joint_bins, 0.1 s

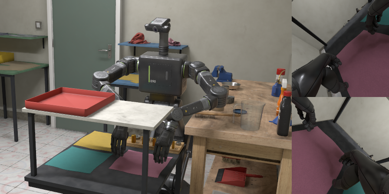R joints 85 14 -102 68 -128 51 -117, 632 -21 47, 0 0 -100, 99 17 0, 60, tips 15 9 124, 21 84 125, 4 84 125, -12 85 121, -27 87 109. L joints 76 35 -87 76 53 -49 43, 633 181 46, 0 0 -100, -98 17 0, 60, tips 15 -10 124, 21 -84 125, 4 -84 125, -12 -85 121, -26 -83 111. Torso joints 253. Base. Camera 2189 605 767, -92 -30 -25, -32 95 3

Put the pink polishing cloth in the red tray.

128 128 128 128 128 128 128 160 128 128 128 128 128 128 128 128 128 128 128 128 128 128 128 128 128 128 128 128 128 128 161 128 128 128 128 128 128 128 128 128 128 128 128 128 128 128 128 128 128 128
